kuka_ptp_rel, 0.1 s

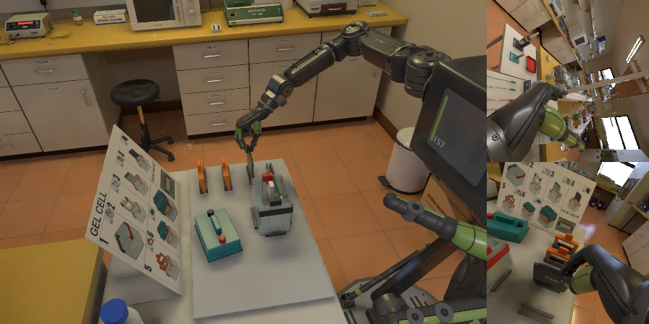R joints 80 87 -100 104 80 -27 31, 467 -408 917, 9 29 -95, 99 -9 7, 0, tips 15 39 124, 24 54 125, 6 54 125, -10 40 63, -21 39 57. L joints 39 57 -3 142 24 -89 156, 467 319 1304, 91 -37 17, -40 -85 33, 96, tips 15 12 123, 21 -106 124, 4 -106 125, -13 -107 122, -28 -104 102. Torso joints 445. Base. Camera 639 488 1586, -13 -77 -62, -98 20 -4

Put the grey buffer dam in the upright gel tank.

R: PTP_REL {A1 0.95, A2 0.72, A3 1.23, A4 0.84, A5 0.84, A6 -2.12, A7 -0.41}
R: GRIP(0.5)
R: SET_middle({middle_x -0.4, middle_y -0.4, middle_z -1.1})
R: SET_ring({ring_x 0.1, ring_y -0.1, ring_z -1.4})
